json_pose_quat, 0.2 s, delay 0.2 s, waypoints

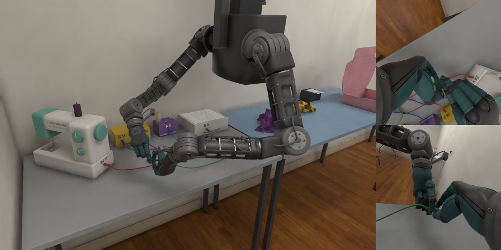R 473 154 924, -20 26 -94, 25 94 21, 3, tips 15 33 124, 17 57 126, 7 45 63, -10 43 55. L 457 146 913, 30 -94 -14, -7 -17 98, 3, tips 18 -34 106, 18 -58 108, 7 -44 63, -10 -43 56. Base. Camera 659 990 1443, -35 -85 -40, -93 38 1
{"right": {"position": [0.473, 0.154, 0.924], "rotation": [0.118, -0.115, -0.979, -0.120], "gripper": 0.003, "thumb": [0.015, 0.033, 0.124], "index": [0.017, 0.057, 0.126], "middle": [0.007, 0.045, 0.063], "ring": [-0.010, 0.043, 0.055]}, "left": {"position": [0.457, 0.146, 0.913], "rotation": [0.642, 0.751, 0.070, 0.140], "gripper": 0.003, "thumb": [0.018, -0.034, 0.106], "index": [0.018, -0.058, 0.108], "middle": [0.007, -0.044, 0.063], "ring": [-0.010, -0.043, 0.056]}, "base": [0.000, 0.000, 0.000]}

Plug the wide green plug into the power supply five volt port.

{"right": {"position": [0.474, 0.154, 0.926], "gripper": 0.010, "thumb": [0.015, 0.028, 0.124], "index": [0.015, 0.065, 0.125], "middle": [0.007, 0.045, 0.070], "ring": [-0.010, 0.040, 0.065]}, "left": {"rotation": [0.644, 0.749, 0.069, 0.140], "gripper": 0.000, "thumb": [0.020, -0.055, 0.093], "index": [0.023, -0.037, 0.093], "middle": [0.007, -0.045, 0.063]}}
